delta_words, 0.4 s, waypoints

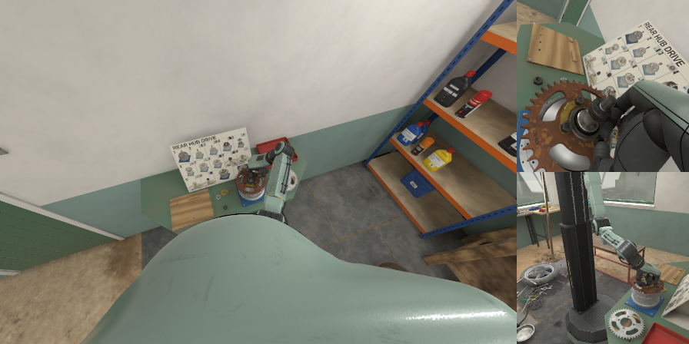R -10 848 518, 0 100 0, -96 -1 28, 1, tips 23 41 129, 26 68 131, 8 54 76, -14 51 68. Base. Head -14 58. Camera 993, 0 84 54, 100 0 0

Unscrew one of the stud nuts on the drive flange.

R right 1 up 3 cw 13 open 1t500499500i500501500m500499500r500499501 B500500500
